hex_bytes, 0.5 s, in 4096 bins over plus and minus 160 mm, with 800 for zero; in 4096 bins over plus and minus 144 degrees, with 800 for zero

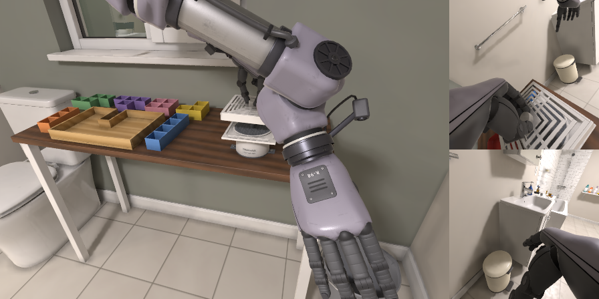R 170 293 222, 43 90 -5, -11 0 -99, 96, tips 15 -12 123, 26 105 124, 5 106 125, -16 106 122, -40 102 103. L 72 263 723, 0 100 0, -85 0 52, 14, tips 14 -32 124, 22 -60 126, 5 -62 125, -12 -43 56, -28 -40 50. Base. Camera 427, -2 51 86, 100 3 0

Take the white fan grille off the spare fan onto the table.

8008008008008008000008008008008008008008008008008008008008008008003E8C0E7D2800800800FF880D7D97D980081A7F380081A7F3800800800800800800800800800
